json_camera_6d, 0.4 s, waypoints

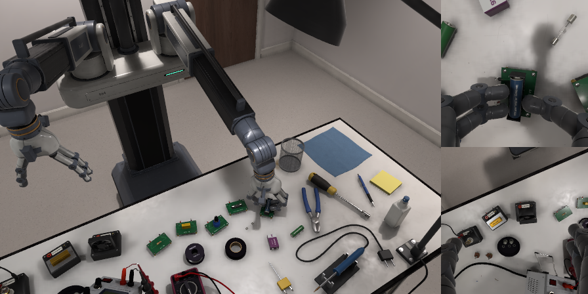R -394 73 764, 3 72 70, 99 -13 9, 126, tips 0 -75 146, 12 74 147, -12 74 147. L 155 190 1030, 18 74 65, -94 -6 33, 14, tips 0 17 128, 12 -14 130, -12 -14 131. Camera 877, -3 -72 -69
{"right": {"position": [-0.394, 0.073, 0.764], "rotation": [-0.157, -0.685, 0.711, 0.987, -0.130, 0.093], "gripper": 0.126, "thumb": [0.000, -0.075, 0.146], "index": [0.012, 0.074, 0.147], "middle": [-0.012, 0.074, 0.147]}, "left": {"position": [0.155, 0.190, 1.030], "rotation": [-0.284, 0.671, -0.685, -0.942, -0.060, 0.331], "gripper": 0.014, "thumb": [0.000, 0.017, 0.128], "index": [0.012, -0.014, 0.130], "middle": [-0.012, -0.014, 0.131]}}

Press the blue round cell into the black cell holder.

{"right": {"position": [-0.394, 0.073, 0.764], "rotation": [-0.157, -0.685, 0.711, 0.987, -0.130, 0.093], "gripper": 0.126, "thumb": [0.000, -0.075, 0.146], "index": [0.012, 0.074, 0.147], "middle": [-0.012, 0.074, 0.147]}, "left": {"position": [0.152, 0.181, 1.021], "rotation": [-0.284, 0.671, -0.685, -0.942, -0.060, 0.331], "gripper": 0.016, "thumb": [0.000, 0.017, 0.129], "index": [0.012, -0.016, 0.130], "middle": [-0.012, -0.016, 0.131]}}
